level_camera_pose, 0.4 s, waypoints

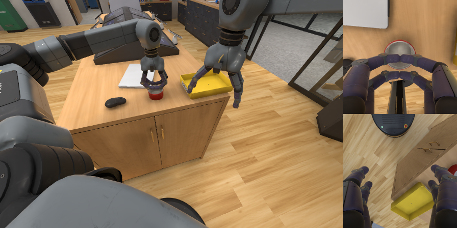R 160 301 379, 0 100 0, -88 0 47, 151, tips 22 -87 176, 22 87 176, -22 87 176, -22 -87 176. L -89 416 575, 0 100 0, 100 0 3, 0, tips 22 9 156, 22 -8 156, -22 -8 155, -22 7 155. Camera 484, 0 74 67, 100 0 0
R540575345500600500412500547151t500500500i500500500m500500500r500500500 L478604394500600500600500503000t500500500i500500500m500500500r500500500

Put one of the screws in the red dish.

L478610396500600500600500503000t500496498i500505497m500505498r500496498
